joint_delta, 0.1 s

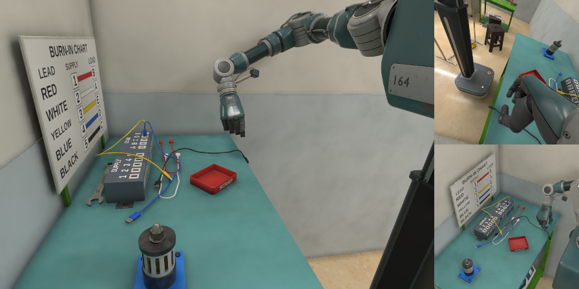R joints 46 94 -73 103 122 -71 -80, 288 -389 906, -29 -8 -95, 13 98 -12, 9, tips 18 30 106, 18 64 108, 7 43 74, -10 40 66, -21 39 59. Torso joints 738. Base. Camera 516 368 1194, -17 -91 -39, -98 17 4

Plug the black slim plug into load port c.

R514519525534450553583500t500500500i500500500m500500500r500500500l500500499 B500500500
